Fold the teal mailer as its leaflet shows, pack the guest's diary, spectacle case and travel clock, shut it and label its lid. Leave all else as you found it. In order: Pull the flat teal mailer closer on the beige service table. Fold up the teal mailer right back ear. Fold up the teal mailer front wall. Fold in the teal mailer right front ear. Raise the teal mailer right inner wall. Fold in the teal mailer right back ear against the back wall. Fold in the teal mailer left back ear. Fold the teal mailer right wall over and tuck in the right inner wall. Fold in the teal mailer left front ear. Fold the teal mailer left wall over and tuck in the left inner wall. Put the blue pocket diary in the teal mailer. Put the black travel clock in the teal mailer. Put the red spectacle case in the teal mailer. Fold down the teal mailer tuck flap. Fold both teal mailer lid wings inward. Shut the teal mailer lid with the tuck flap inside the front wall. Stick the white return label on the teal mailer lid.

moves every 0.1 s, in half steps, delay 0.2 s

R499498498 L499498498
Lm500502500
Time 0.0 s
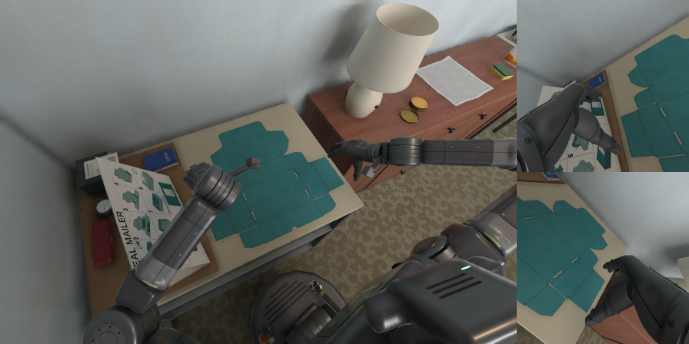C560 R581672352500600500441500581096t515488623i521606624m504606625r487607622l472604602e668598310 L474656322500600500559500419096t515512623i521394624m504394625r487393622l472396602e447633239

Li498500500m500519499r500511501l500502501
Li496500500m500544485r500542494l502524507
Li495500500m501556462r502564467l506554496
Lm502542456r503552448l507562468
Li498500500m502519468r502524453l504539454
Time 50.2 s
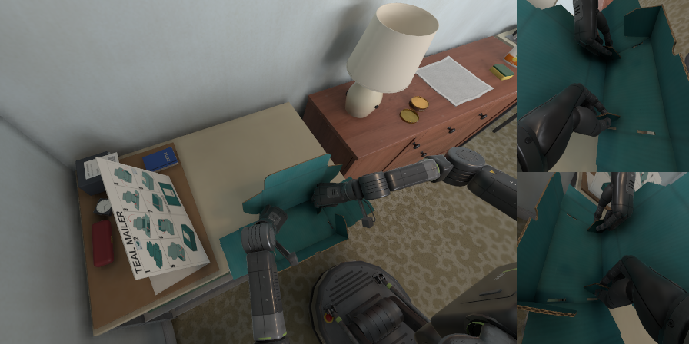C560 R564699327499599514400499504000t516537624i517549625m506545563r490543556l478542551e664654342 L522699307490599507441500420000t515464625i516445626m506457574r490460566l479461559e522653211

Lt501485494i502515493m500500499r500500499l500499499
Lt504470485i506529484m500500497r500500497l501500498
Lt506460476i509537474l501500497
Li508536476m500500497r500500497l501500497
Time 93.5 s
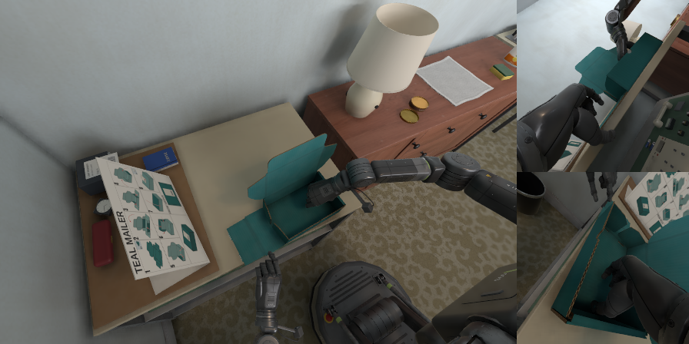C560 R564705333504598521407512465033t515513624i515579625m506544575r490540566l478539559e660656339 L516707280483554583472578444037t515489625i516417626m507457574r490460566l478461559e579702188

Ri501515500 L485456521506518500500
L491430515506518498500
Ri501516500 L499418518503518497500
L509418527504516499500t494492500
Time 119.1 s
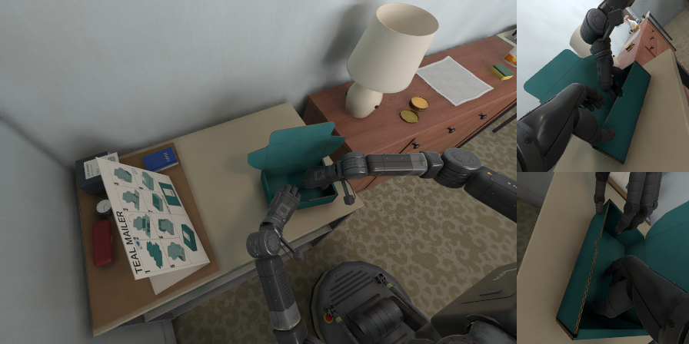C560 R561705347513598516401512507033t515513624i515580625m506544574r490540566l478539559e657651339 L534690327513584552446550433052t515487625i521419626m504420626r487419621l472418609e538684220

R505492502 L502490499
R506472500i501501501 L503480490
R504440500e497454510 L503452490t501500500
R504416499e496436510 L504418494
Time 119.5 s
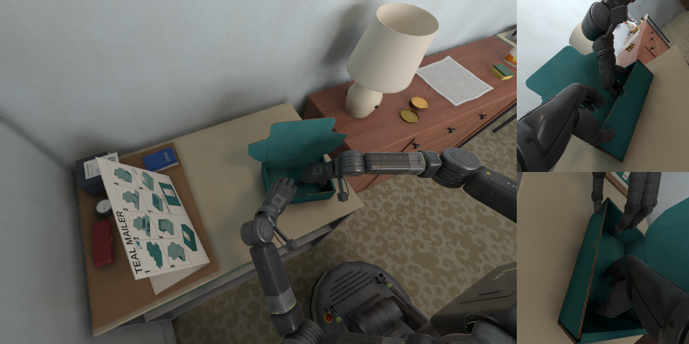C560 R561705351515598515402513516033t515513624i514580625m506544574r490540566l478539559e656650339 L532690333515585551445550433052t514486624i521419626m504420626r487419621l472418609e537683226

R509406485e500440511 L503428497
R517408467e504452511 L504468499
R515436472e505468507
R508472488 L502498499
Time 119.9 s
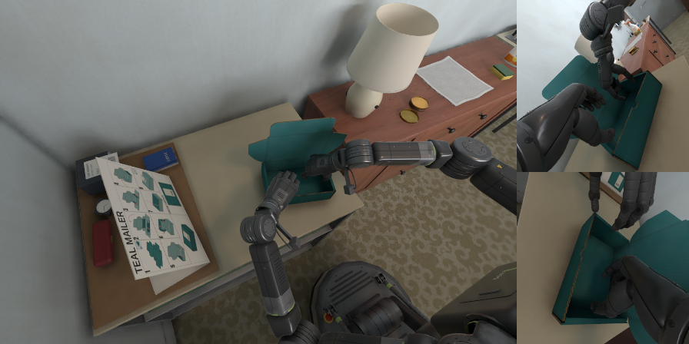C560 R562689350516598515402513517033t515513624i515580626m506544574r490540566l478539559e656639341 L532677331514585551445550433052t515486624i521419626m504420626r487419621l472418609e534678226

hold
hold
hold
hold
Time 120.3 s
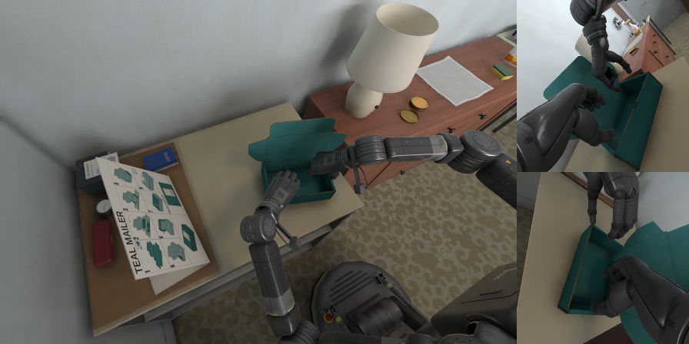C560 R563681346516598515402513517033t515513624i515580626m506544574r490540566l478539559e658635342 L532677331515585551445550433052t515486624i521419626m504420626r487419621l472418609e534678226

L504496499
R503496497 L506496498
L504496499
hold
hold
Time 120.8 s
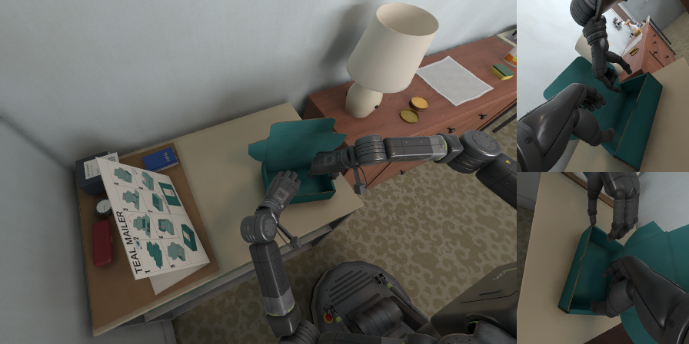C560 R563681346516598515402514517033t515513624i515580626m506544574r490540566l478539559e658635342 L533676331515585551445550433052t515486624i521419626m504420626r487419621l472418609e534678226

hold
R502490499e493508494 L504488499
R502474499e492512486 L504472499503500501500e507486506
R504456499e492506480 L504456499e512472508
R506448498e492496475 L504448499e511460511
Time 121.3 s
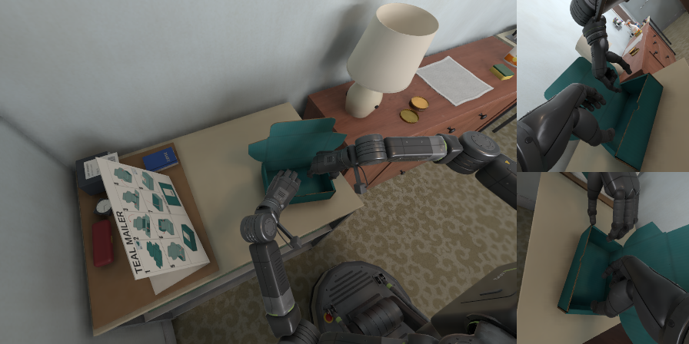C560 R563679346516598515402514517033t515513624i515580626m506544574r490540566l478539559e658635342 L533675331515584552445550433052t515486624i521419626m504420626r487419621l472418609e534678226

R504448499e490488474 L504446499e508456510
R502454499e490484474 L502452499e507458508
R503460501e490484476 L502460499e509460505
R502466499e490486474 L502466499e510462504
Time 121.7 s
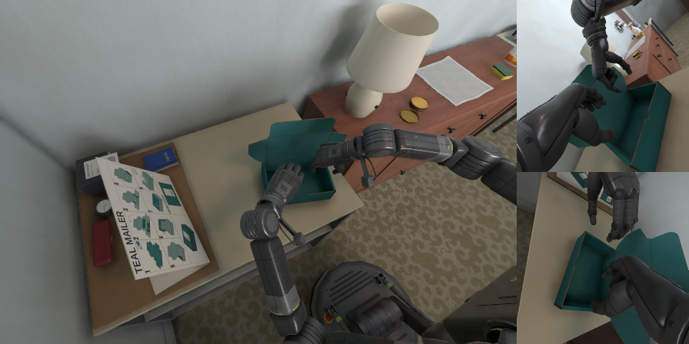C560 R563668346516598515402513517033t515513624i515580626m506544574r490540566l478539559e656635338 L533664331514584552445551434052t515486624i521419626m504420626r487419621l472418609e536670228

R502478499e490492476 L502476499e512468504
Re490506480 L502492499498500501500
R504498499 L504500500
hold
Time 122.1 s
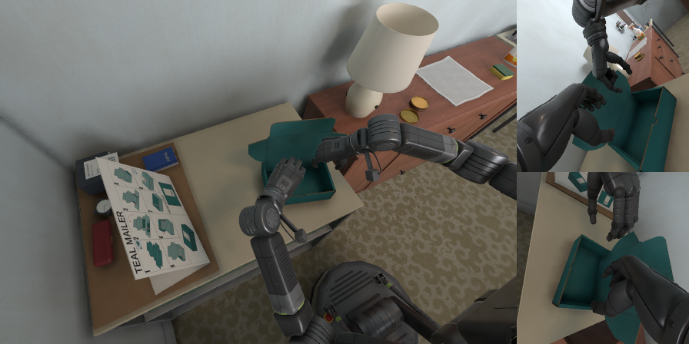C560 R563662346516598515402514517033t515513624i515580626m506544574r490540566l478539559e655632333 L532658331514584552445551434052t515486624i521419626m504420626r487419621l472418609e538662229

hold
hold
R512496487494512507500e515504509 L487464490497486497500t500504501i500497500m500496500r500496500l500496500
R519496473491524515500e532510520 L470434484491472493500t500510501i500491500m500491500r500491500l501494500
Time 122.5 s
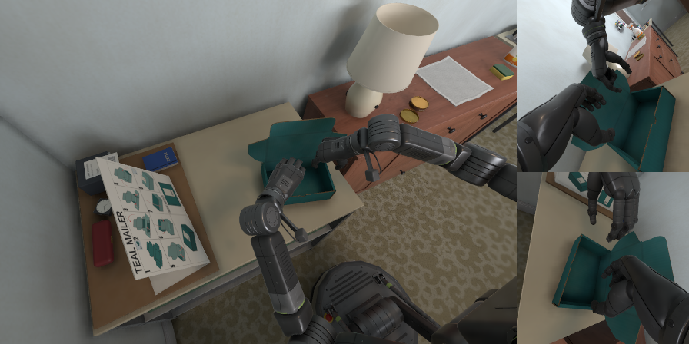C560 R563663346516598515402514517033t515513624i515580626m506544574r490540566l478539559e654633332 L533658331514584552444550434052t515486624i521419626m504420626r487419621l472418609e538662229

R523496467490528517500e537512522 L465422482489468494500t500515500i500486499m500486499r500486500l501490498
R523496467488528518500e535510518 L467424483489468494500t500517500i500483500m500483500r500486500l501489496
R521498468487528516500e532518511 L465424482489468494500t500517498i500483498m500482499r500483500l500487494
R521498468487526516500 L465426482489468494500m500488500
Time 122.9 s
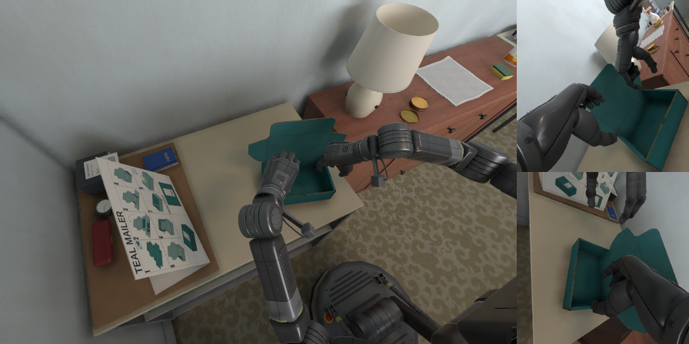C560 R566663340508599506406505532033t515513624i515580626m506544574r490540566l478539559e660635335 L526646328508587548461547421074t515498625i521408626m504409625r487408622l473409609e534657227

R521500468487526516500 L465428484487468494500l498491496
R523496467488528518500 L465424482487466494500l499494497
R523496467488528518500 L465426484489466494500l499496498
R523498467487528516500 L465424484489468494500
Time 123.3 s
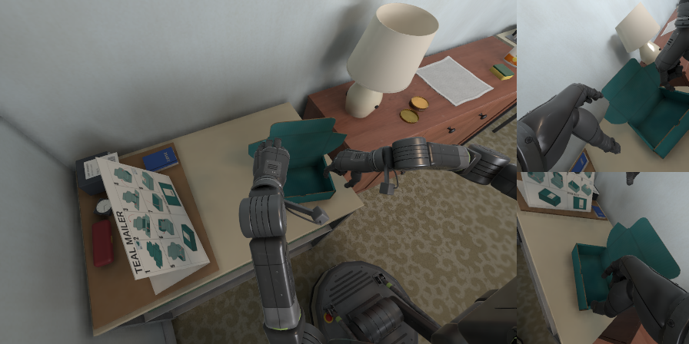C560 R570663333495600496414498551033t515513624i515580626m506544574r490540566l478539559e667641336 L517630324502591541484541410096t515511623i521398625m504394625r487394622l473398604e529646226

R521498468487526516500 L465426484489468494500
R520500470489524515500 L467430483490470496500
R513498480493516509500 L482456488495482498500
L496482495497494499500
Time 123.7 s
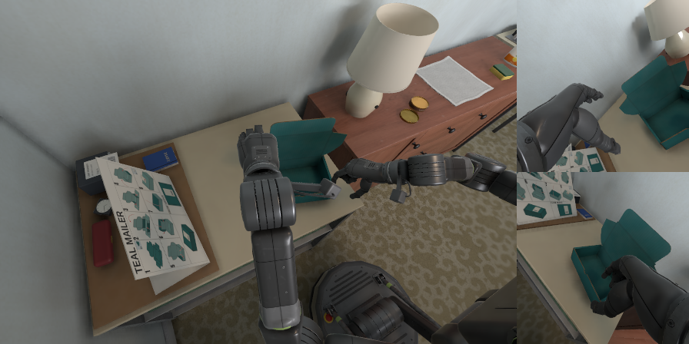C560 R574662326481598490427493568033t515513624i515580626m506544574r490540566l478539559e671649335 L509615321497594533509533406096t515512623i521398626m504394625r487394622l472395602e525634230

hold
hold
L504498500
hold
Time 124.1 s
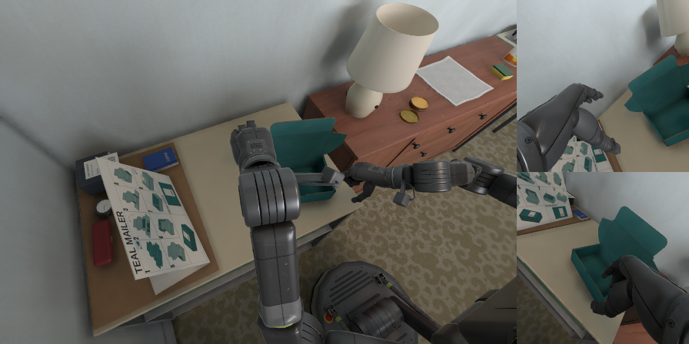C560 R575663324478597489430492571033t515513624i515580626m506544574r490540566l478539559e672651333 L507611319497595530514530406096t515512623i521398626m504394625r487394622l472395602e524630232

L506498500
R504498499
hold
L503496501
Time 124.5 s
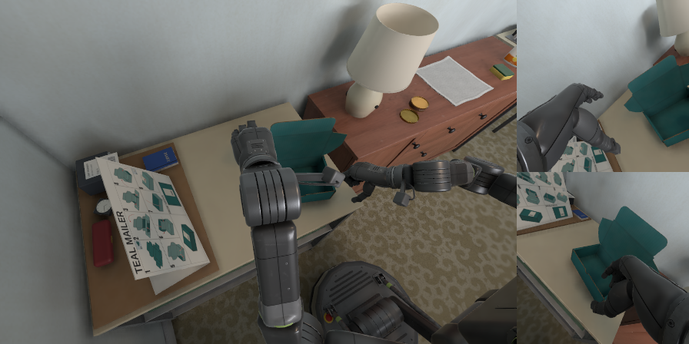C560 R575662324478597489430492571033t515513624i515580626m506544574r490540566l478539559e672651334 L507611320497595530514531406096t515512623i521398626m504394625r487394622l472395602e524630232

hold
hold
hold
B501505496
B503513489
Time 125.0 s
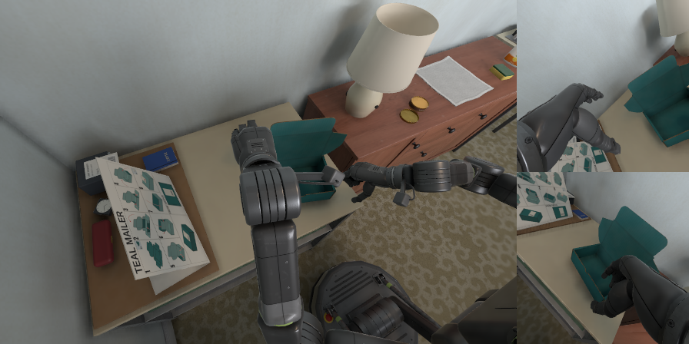C560 R575663324478597489430492571033t515513624i515580626m506544574r490540566l478539559e672651334 L507611320497595530514531406096t515512623i521398626m504394625r487394622l472395602e524630232

B506523481
B509532474
B511539468
B512545463
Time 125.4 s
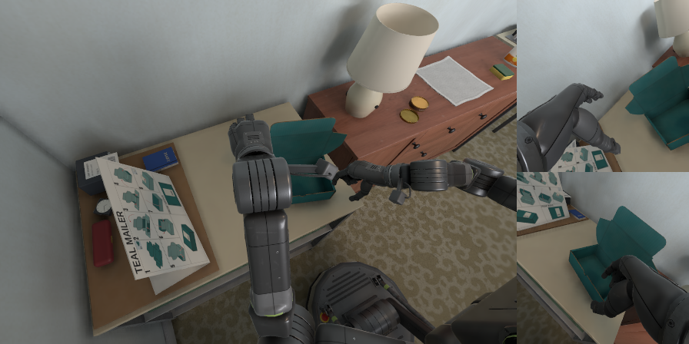C560 R572662326477597490433492574033t515513624i515580626m506544574r490540566l478539559e670651332 L505611324497595531510531405096t515512623i521398626m504394625r487394622l472395602e518630235

L502498499 B514551458
B515554456
B516555454
B516555454
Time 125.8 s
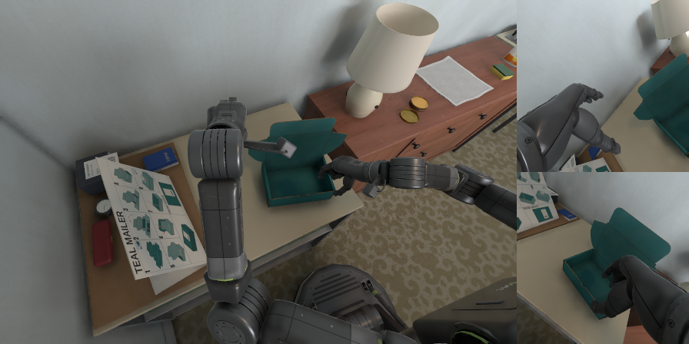C560 R561662331476597492443492581033t515513624i515580626m506544574r490540566l478539559e660651326 L493611338501595531499531405096t515512623i521398625m504394625r487394622l472395602e499630247

B516555455
B515552457
B514547460
B512541466
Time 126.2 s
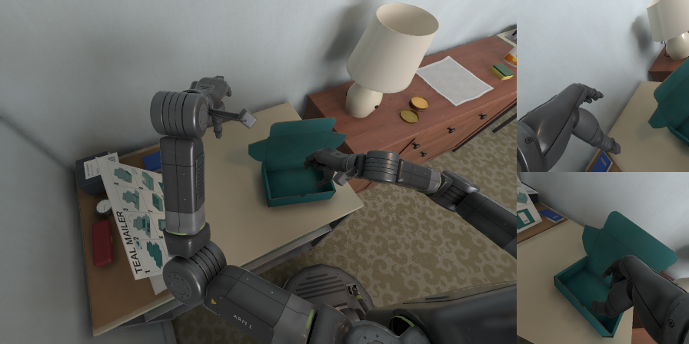C560 R550663339476597496454492589033t515513624i515580626m506544574r490540566l478539559e647651320 L484611355506595530485531406096t515512623i521398625m504394625r487394622l472395602e477630264

B509534472
B507526478
B504518485
B502509493
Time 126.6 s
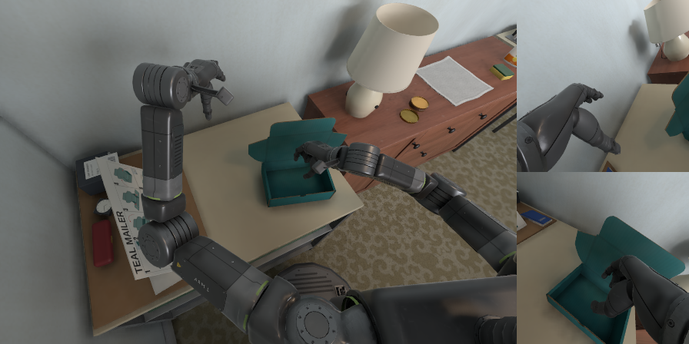C560 R542663346475597498463493593033t515513624i515580626m506544574r490540566l478539559e637651317 L478612369509595529476530408096t515512623i521398625m504394625r487394622l472395602e461630280

hold
hold
hold
hold
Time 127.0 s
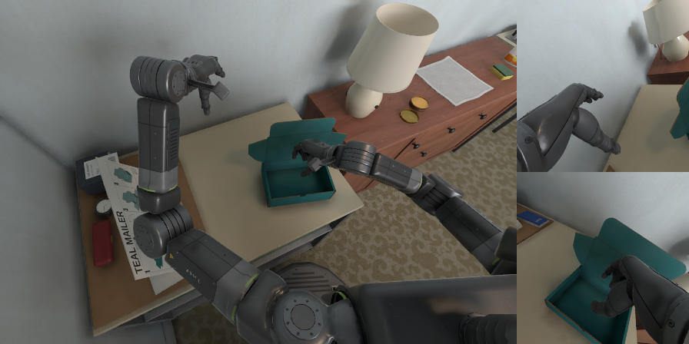C560 R541662347475597499465492593033t515513624i515580626m506544574r490540566l478539559e635651316 L478611371509595529474531408096t515512623i521398625m504394625r487394622l472395602e458630285

hold
hold
hold
hold
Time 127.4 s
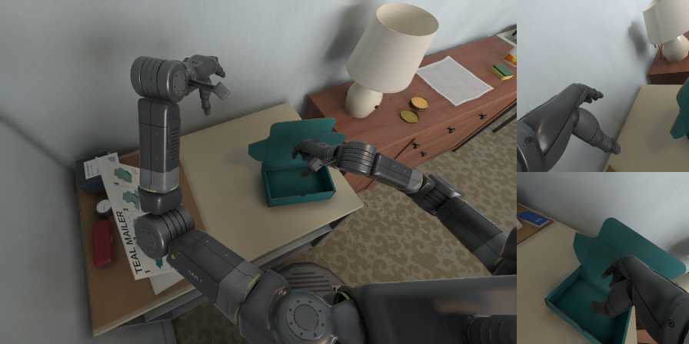C560 R541663347475597499465492593033t515513624i515580626m506544574r490540566l478539559e634651316 L478611371509595529474531408096t515512623i521398625m504394625r487394622l472395602e458630284

hold
hold
L501498497
hold
R501498497
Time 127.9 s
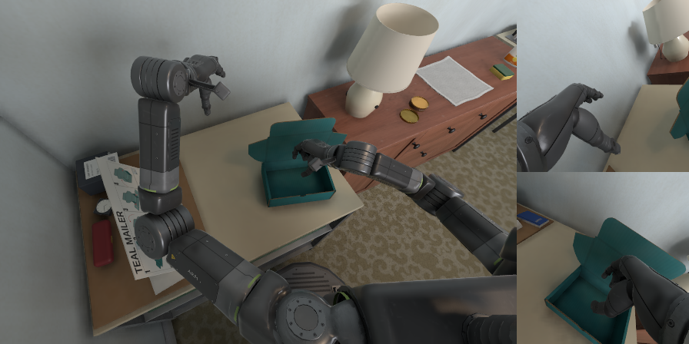C560 R541663347475597499465492593033t515513624i515580626m506544574r490540566l478539559e634651316 L478611371509595529474531408096t515512623i521398625m504394625r487394622l472395602e458630284

hold
hold
hold
hold
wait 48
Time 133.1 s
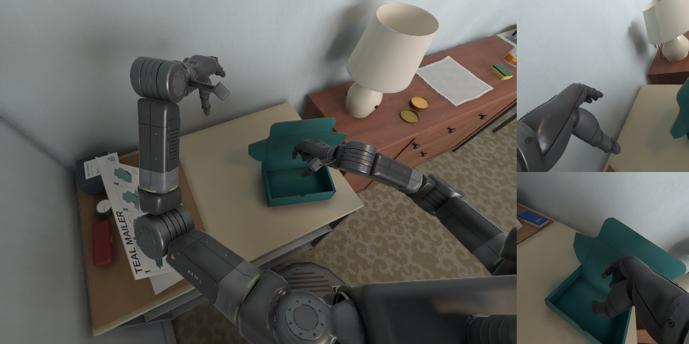C560 R541663347475597499465492593033t515513624i515580626m506544574r490540566l478539559e634651316 L478612371509595529474531408096t515512623i521396625m504394625r487394622l472395602e457630284

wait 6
R542488509499512509500 L473530507491490499500
R582478521496524517500 L444562516483478496500
R599476527496528521500 L432574519480474497500
R597478528497528520500 L431574515480472499500
R597480528497528520500e574512475 L429574511482472499500
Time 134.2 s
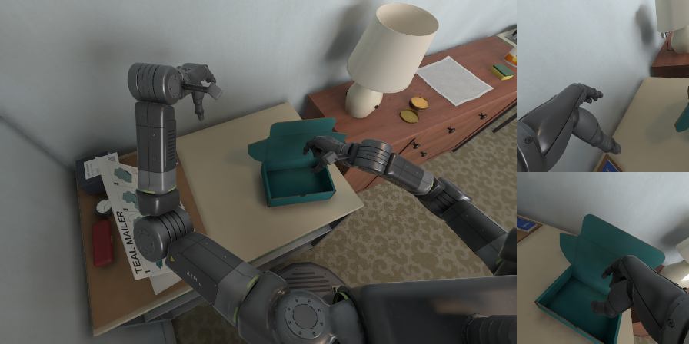C560 R552660350467595500477492597033t515513624i515580626m506544574r490540566l478539559e641653315 L469620373509597522485523404096t515512623i521396625m504394625r487394622l472395602e457631283

R595482526495526519500e571508473 L428570509482472499500
R596482528495526519500e568510470 L428572508483472500500
R594482529496528521500e562510466 L430574509486474502500
R596482528497528520500e561506465 L432576508488474503500
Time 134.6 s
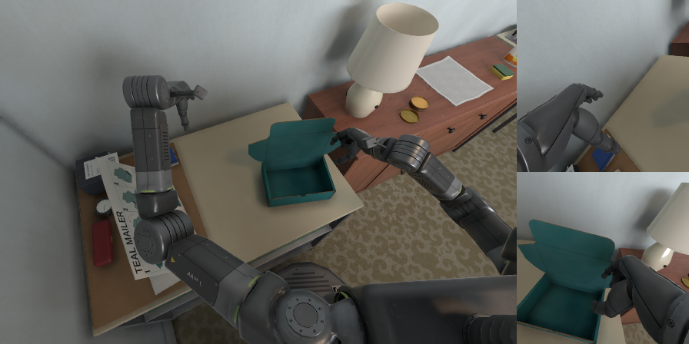C560 R572656357454588506499493600033t515513624i515580626m506544574r490540566l478539559e658657309 L453637376507599509505509401096t515512623i521396625m504394625r487394622l472395602e457632282

R596482528497526519500 L436576506491476504500
R596482528496528521500 L438580506493478505500
R586484526495526519500 L439580505495480504500
R554492515498516512500 L441584502497482503500
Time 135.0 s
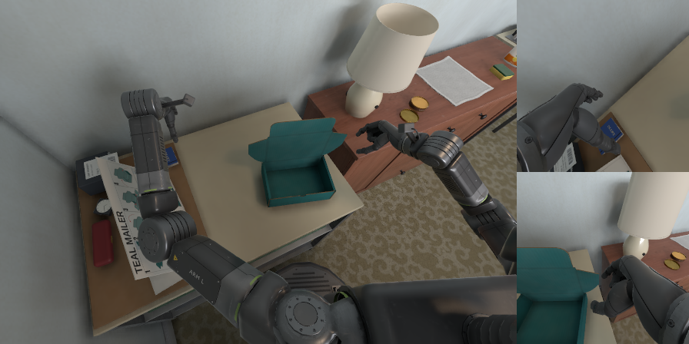C560 R592652364443581514520497598033t515513624i515580626m506544574r490540566l478539559e671658301 L438655377504600501524500403096t515512623i521396625m504394625r487394622l472395602e458634283

R519496503 L442584502500482504500
L446588500502482506500
L449586497502484506500
L451588492504486505500
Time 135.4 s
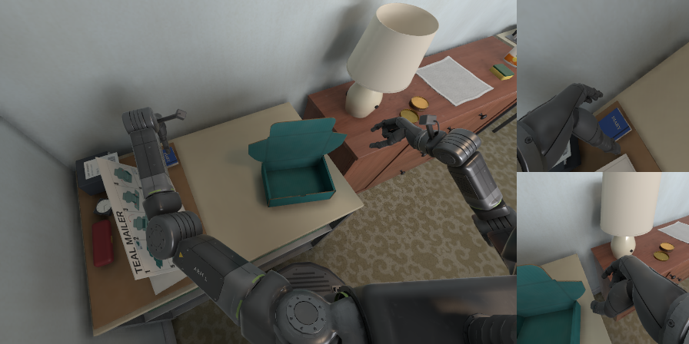C560 R602650367438576519530500595033t515513624i515580626m506544574r490540566l478539559e677659296 L425674378502600499537499407096t515512623i521396625m504394625r487394622l472395602e460638284

L455582490504488505500
L475550491503492503500
hold
hold
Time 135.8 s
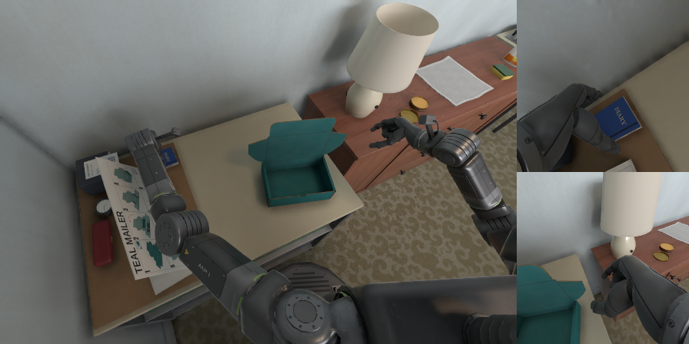C560 R601650367439577519530500595033t515513624i515580626m506544574r490540566l478539559e677659296 L414693377500600501546501411096t515512623i521396625m504394625r487394622l472395602e463641287

L502494499
hold
hold
hold
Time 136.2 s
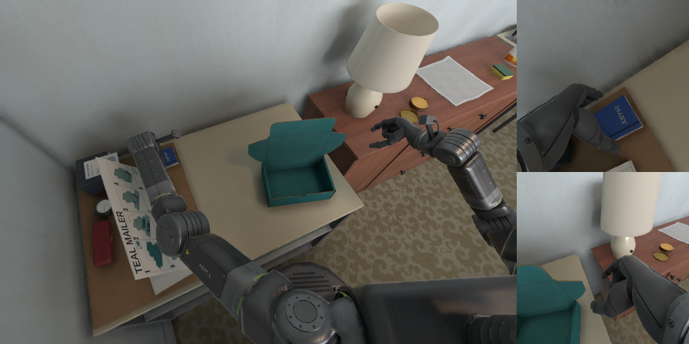C560 R601650367439577519530500595033t515513624i515580626m506544574r490540566l478539559e677659296 L414693377499600502547502412096t515512623i521396625m504394625r487394622l472395602e464642286

R502498499
L501496497
L499496498
hold
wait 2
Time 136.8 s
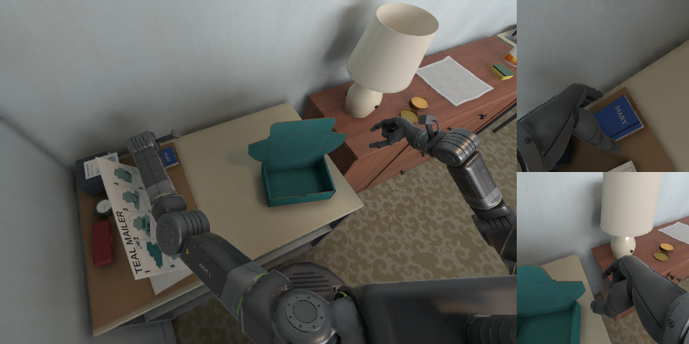C560 R601650367439577519530500595033t515513624i515580626m506544574r490540566l478539559e677659297 L413694377499600502547502412096t515512623i521396625m504394625r487394622l472395602e464641287

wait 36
L500528496
L498558494
L499556496
L499530498
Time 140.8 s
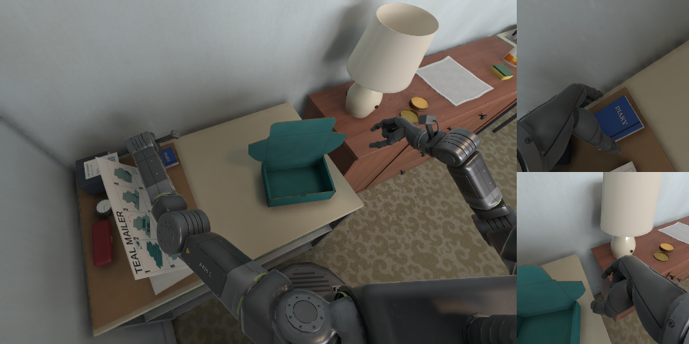C560 R601650367439577519530500595033t515513624i515580626m506544574r490540566l478539559e677659297 L413696377499600502547502412096t515512623i521396625m504394625r487394622l472395602e464641288

L501510497
L503500497
hold
hold
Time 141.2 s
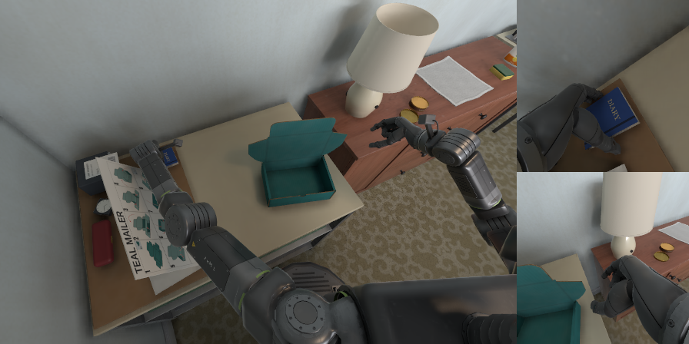C560 R601650367439577519530500595033t515513624i515580626m506544574r490540566l478539559e677659297 L413705376499600502547502412096t515512623i521396625m504394625r487394622l472395602e468641291

hold
Lt500490502i500505501m500505500r500505500l500503502
Li500505501
Lt500491501m500505500r500505500l500503502
Lt500495500i500495499m500505500r500505500l500504502
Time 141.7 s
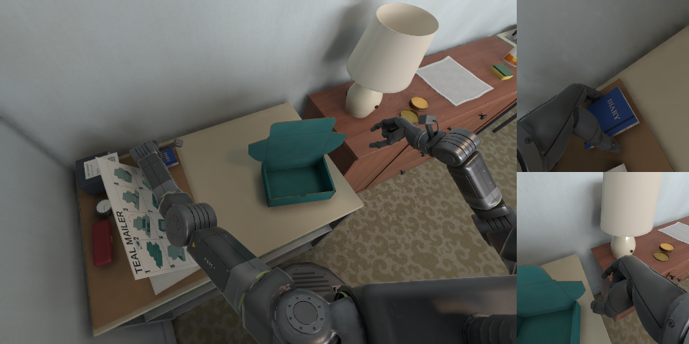C560 R601650367439577519530500595033t515513624i515580626m506544574r490540566l478539559e677659297 L413705376499600502547502412095t515508624i521400626m504396625r487396622l472397603e468642291

Lt500501500m500505500r500505500
Lm500505500r500505500l500503502
Lm500505500r500505500
Lm500505500r500505500l500502501
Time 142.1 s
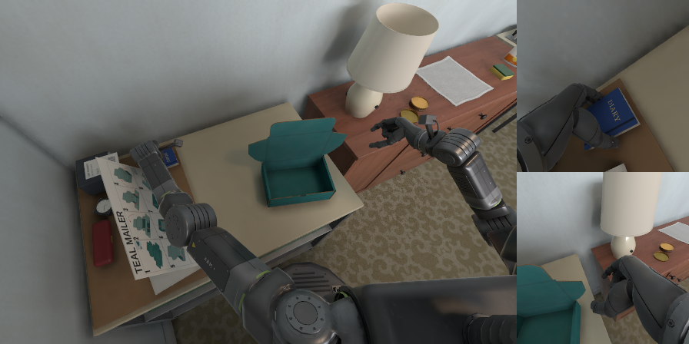C560 R601650367439577519530500595033t515513624i515580626m506544574r490540566l478539559e677659297 L413705376499600502547502412087t515503624i521399626m504403625r487403622l472401605e468642291

Lm500505500r500505500l500505502
Lt500495501i499500500m500501500r501500500l500501501
Lt500479502i500507502m500503500r500499500
Lt501465500i499515503m500507500
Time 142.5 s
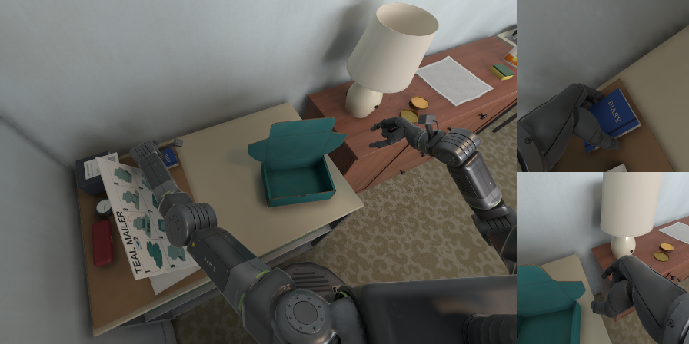C560 R601650367439577519530500595033t515513624i515580626m506544574r490540566l478539559e677659297 L413705376499600502547502412088t515506624i521398626m504407625r487407621l473406608e468641291

Lt501461499i500517503m500510500r500505500
Lt501465498m500513499r500508501
Li500514502m500514499
hold
Lt500465498
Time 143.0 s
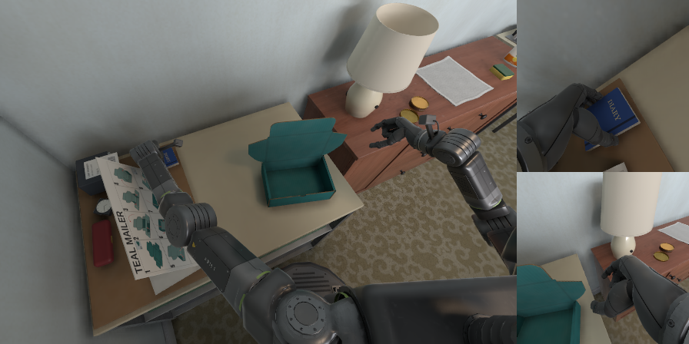C560 R601650367439577519530500595033t515513624i515580626m506544574r490540566l478539559e677659297 L413705376499600501547502412080t516500625i521404627m504405625r487405622l472405607e468641291

L502492499
L502478499
L504458500
L510440503
L522424506501504502500
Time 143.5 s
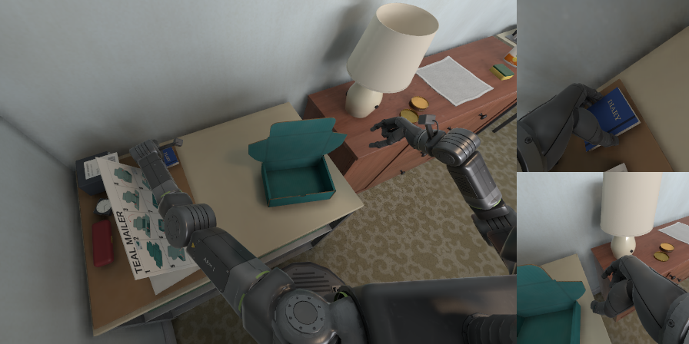C560 R601650367439577519530500595033t515513624i515580626m506544574r490540566l478539559e677659297 L413703376499600502547502412080t516500625i521404627m504406625r487406622l472405607e467642290

L537408511500510504500
L546404514500514504500e481484484
L551402514500514504500t498465498i500513502m501513499r501506500
L554404511500514504500
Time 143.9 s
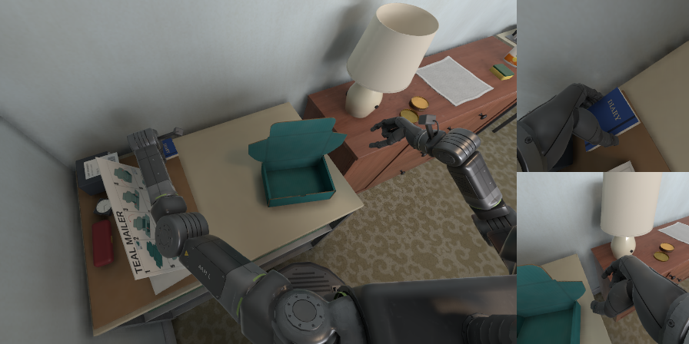C560 R601650367439577519530500595033t515513624i515580626m506544574r490540566l478539559e677659296 L417688378497600502544503410080t516500625i521404627m504406625r487406622l472405607e463642285

L559404507501514504500
L564408502501514502500
L568412496499512503500
L574420490499510503500
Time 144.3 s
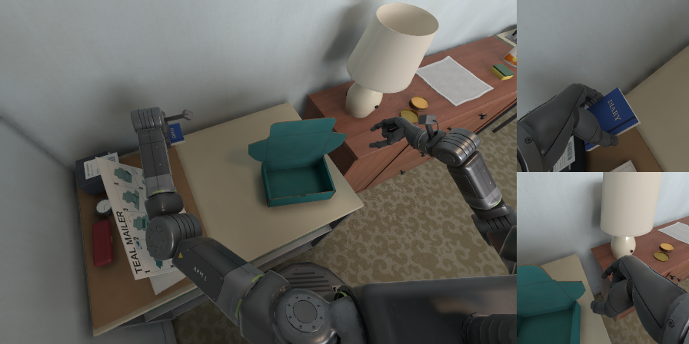C560 R601650367439577519530500595033t515513624i515580626m506544574r490540566l478539559e677659297 L429668381494600502534504406080t515500625i521404627m504406625r487405622l472405607e460638283

L581426480499510503500
L586434474499510503500
L590444466501508502500
L592454461500508500500
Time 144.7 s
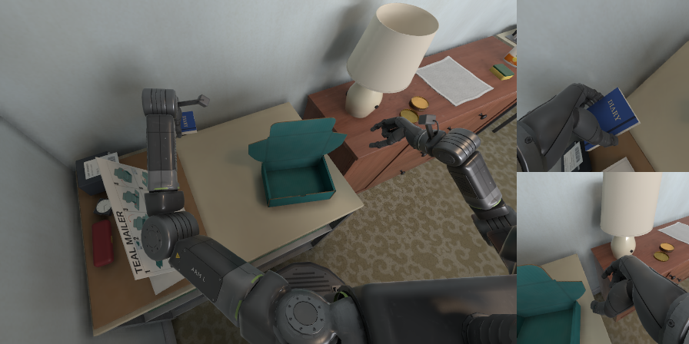C560 R601650367439577519530500595033t515513624i515580626m506544574r490540566l478539559e677659297 L444651379492600503526505404080t515500625i521404627m504406625r487405622l472405607e459636283

L593464458498506501500
L596470455498506501500
L597480452e501504497
L596492450499504498500e502506499
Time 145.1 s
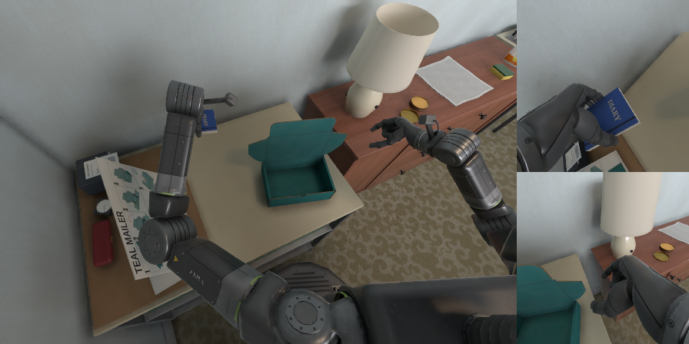C560 R601650367439577519530500595033t515513624i515580626m506544574r490540566l478539559e677659297 L463641371490599503521505402080t515500625i521404627m504406625r487405622l472405607e458636282

L598502448499504498500
L596516448
L594526449499502498500
L591536453499502496500e506512500
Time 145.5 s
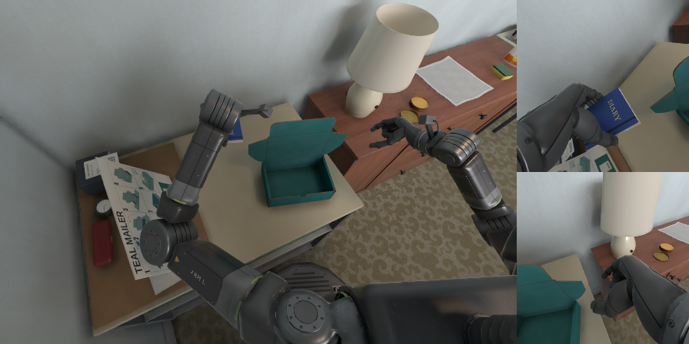C560 R601650367439577519530500595033t515513624i515580626m506544574r490540566l478539559e677659297 L484639361490599504517505402080t515500625i521404627m504406625r487405622l472405607e458638281

L587546454e506510500
L582554458499498496500
L578564464
L576568474499498496500
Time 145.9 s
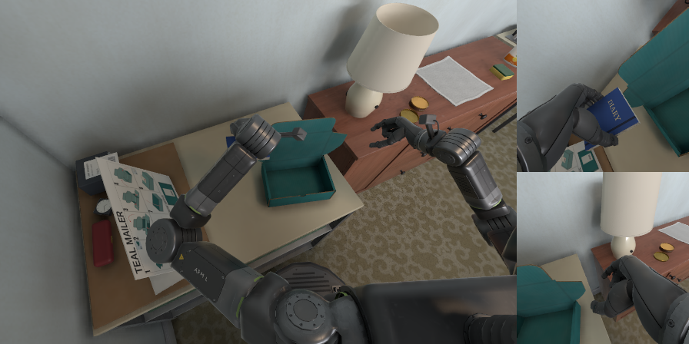C560 R601650367439577519530500595033t515513624i515580626m506544574r490540566l478539559e677659297 L503647350491600504517505402080t515500625i521404627m504406625r487405622l472405607e460641282

L575572483498496494500
L571574495498494494500
L568576507500494496500
L568576520500492494500
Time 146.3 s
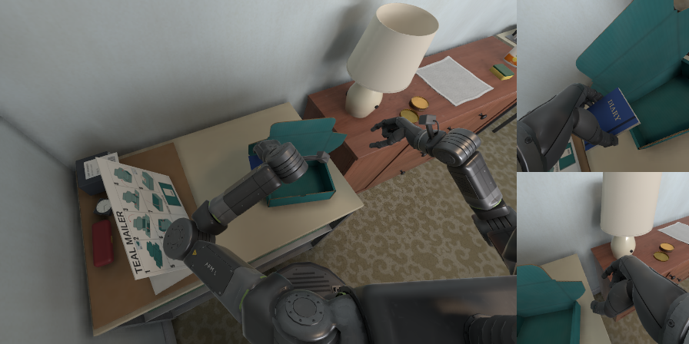C560 R602650367439577519530500595033t515513624i515580626m506544574r490540566l478539559e677659297 L520662344494600502519504402080t515500625i521404627m504406625r487405622l472405607e467651284

L566574530500490494500
L551576529500492494500e542532507
L526582516e516528485
L503582503
